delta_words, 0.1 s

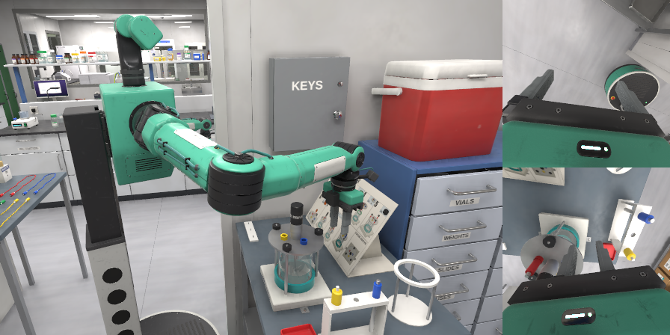R 241 470 777, -1 100 -1, 46 0 -89, 34. L -284 605 1827, 0 100 0, 44 0 -90, 110. Base. Camera 736, -1 35 94, 100 2 0

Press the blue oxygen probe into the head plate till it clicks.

R right 20 down 17 near 36 cw 10 L right 0 tipaway 0 B500500500
